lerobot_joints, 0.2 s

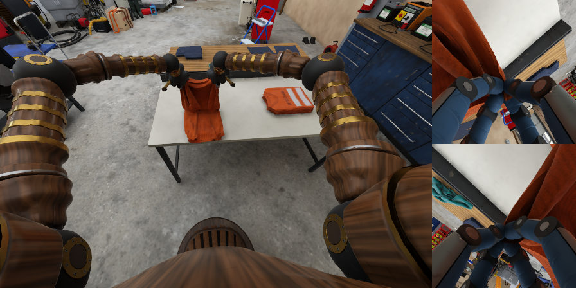R joints 22 93 -105 73 57 -52 -23, 1006 -88 270, 69 2 -72, -2 100 0, 0, tips 0 -8 179, 13 -1 175, -2 11 180, -12 2 179. L joints 26 98 -111 76 59 -48 -19, 1001 147 270, 69 2 -72, -3 100 0, 5, tips 0 12 179, 13 -1 179, 0 -13 180, -13 -2 180. Torso joints 395. Base. Head -5 55. Camera 112 -6 808, 57 -5 -82, -9 -100 0
{"right_j1.pos": 22.1, "right_j2.pos": 93.4, "right_j3.pos": -105.0, "right_j4.pos": 72.8, "right_j5.pos": 57.0, "right_j6.pos": -51.9, "right_j7.pos": -23.3, "right_grip.pos": 0, "right_thumb_x.pos": 0.0, "right_thumb_y.pos": -8.3, "right_thumb_z.pos": 179.3, "right_index_x.pos": 12.9, "right_index_y.pos": -0.8, "right_index_z.pos": 175.0, "right_middle_x.pos": -2.1, "right_middle_y.pos": 11.1, "right_middle_z.pos": 180.2, "right_ring_x.pos": -11.7, "right_ring_y.pos": 1.6, "right_ring_z.pos": 178.8, "left_j1.pos": 26.1, "left_j2.pos": 97.7, "left_j3.pos": -110.8, "left_j4.pos": 76.1, "left_j5.pos": 59.4, "left_j6.pos": -48.2, "left_j7.pos": -18.9, "left_grip.pos": 2, "left_thumb_x.pos": 0.0, "left_thumb_y.pos": 11.6, "left_thumb_z.pos": 179.1, "left_index_x.pos": 12.8, "left_index_y.pos": -0.6, "left_index_z.pos": 179.3, "left_middle_x.pos": -0.2, "left_middle_y.pos": -12.7, "left_middle_z.pos": 180.0, "left_ring_x.pos": -13.0, "left_ring_y.pos": -2.0, "left_ring_z.pos": 179.6, "t1.pos": 395.2, "forward.pos": 0.0, "left.pos": 0.0, "turn_left.pos": 0.0, "pan.pos": -5.0, "tilt.pos": 54.9}

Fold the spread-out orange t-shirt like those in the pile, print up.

{"right_j1.pos": 18.1, "right_j2.pos": 92.7, "right_j3.pos": -103.7, "right_j4.pos": 62.8, "right_j5.pos": 63.8, "right_j6.pos": -51.2, "right_j7.pos": -32.4, "right_grip.pos": 0, "right_thumb_x.pos": 0.0, "right_thumb_y.pos": 23.3, "right_thumb_z.pos": 155.6, "right_index_x.pos": -20.7, "right_index_y.pos": 0.1, "right_index_z.pos": 148.2, "right_middle_x.pos": -0.1, "right_middle_y.pos": -33.8, "right_middle_z.pos": 142.3, "right_ring_x.pos": 30.1, "right_ring_y.pos": -0.1, "right_ring_z.pos": 144.0, "left_j1.pos": 22.6, "left_j2.pos": 96.6, "left_j3.pos": -109.6, "left_j4.pos": 66.7, "left_j5.pos": 66.7, "left_j6.pos": -48.0, "left_j7.pos": -28.6, "left_grip.pos": 0, "left_thumb_x.pos": 0.0, "left_thumb_y.pos": -20.0, "left_thumb_z.pos": 156.0, "left_index_x.pos": -31.5, "left_index_y.pos": 0.4, "left_index_z.pos": 142.6, "left_middle_x.pos": -0.4, "left_middle_y.pos": 31.8, "left_middle_z.pos": 142.0, "left_ring_x.pos": 31.5, "left_ring_y.pos": -0.3, "left_ring_z.pos": 142.3, "t1.pos": 395.7, "forward.pos": -0.1, "left.pos": 0.1, "turn_left.pos": 0.0, "pan.pos": -5.1, "tilt.pos": 55.0}
